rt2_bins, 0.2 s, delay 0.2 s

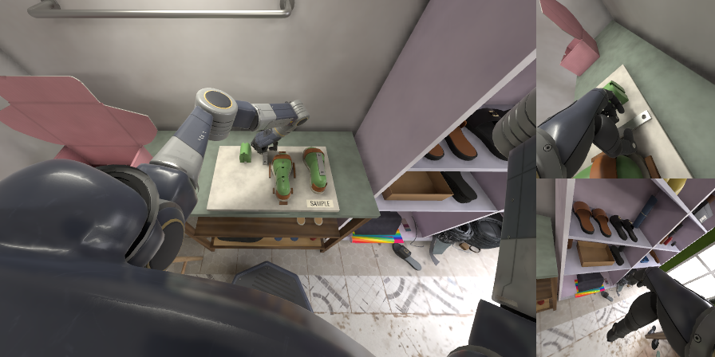R 283 -442 327, 9 4 -100, 92 -38 7, 96, tips 15 -12 123, 21 106 124, 4 106 125, -13 107 122, -28 104 102. L 578 250 45, -1 0 -100, 38 -93 0, 19, tips 17 -23 106, 17 -71 107, 6 -44 74, -10 -40 66, -21 -39 59. Base. Head 23 57. Camera 99 27 648, 49 21 -84, 40 -92 0

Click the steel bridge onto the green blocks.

0 128 128 128 128 128 128 0 128 128 128 128 128 128 128 128 128 128 128 128 128 128 128 128 128 121 128 128 128 203 128 128 128 128 128 128 128 128 128 128 128 128 128 128 128 128 128 128 128 128
